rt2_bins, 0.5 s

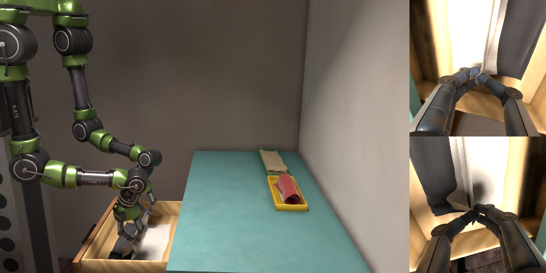R 388 -153 772, 21 0 -98, 98 0 21, 0, tips 0 -9 144, 12 2 146, -12 3 146. L 390 63 772, 21 0 -98, -98 1 -21, 0, tips 0 9 145, 12 -4 147, -12 -4 147. Base. Camera 702 -1248 1491, -5 96 -28, 100 5 -1

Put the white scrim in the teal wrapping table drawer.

0 147 128 113 128 148 128 255 128 128 128 128 128 128 128 128 128 148 128 113 128 148 128 254 128 128 128 128 128 128 128 128 128 128 128 128
